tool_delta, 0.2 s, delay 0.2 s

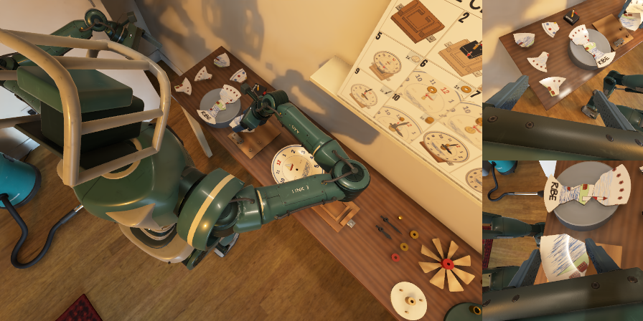R -50 795 470, -54 82 20, 46 9 88, 74. L -365 702 701, 64 77 -3, -6 1 -100, 110. Base. Camera 906, -6 93 37, 100 6 0

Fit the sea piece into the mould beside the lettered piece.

R536494542533496456496 L500500500 B500500500
